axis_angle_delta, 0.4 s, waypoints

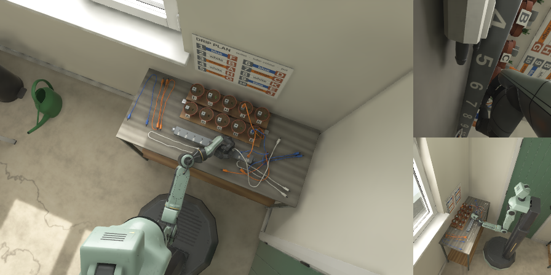R 565 -155 42, 13 -93 -34, 99 10 11, 2, tips 18 41 128, 24 69 132, 8 54 76, -14 52 67. Base. Camera 231 -148 1519, 22 10 -97, 38 -92 0

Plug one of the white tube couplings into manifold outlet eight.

position: 0.0 -0.1 0.0; rotation: -0.77 -0.58 -0.28 0.1; gripper: 1.3; thumb: 0.3 -0.7 0.0; index: -0.1 0.8 -0.1; middle: 0.0 -0.1 0.7; ring: 0.0 -0.3 0.9
base: 0.0 0.0 0.0
